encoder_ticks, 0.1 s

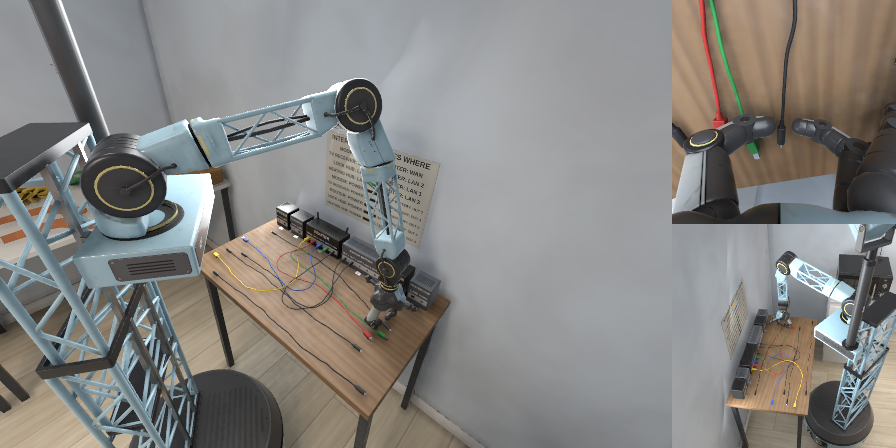R joints -11 73 -14 97 59 17 -72, 690 0 9, 3 1 -100, 93 37 3, 18, tips 0 -22 158, 30 125 157, 0 20 160, -30 125 157. Torso joints 768. Base. Camera 322 -640 881, 22 81 -55, 97 -23 5
1917,2874,1883,3155,2720,2237,1225,18,0,-22,158,30,125,157,0,20,160,-30,125,157,768,0,0,2048

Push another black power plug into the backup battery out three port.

1919,2879,1884,3152,2730,2236,1213,18,0,-23,157,30,125,156,0,20,160,-30,125,157,770,0,0,2048
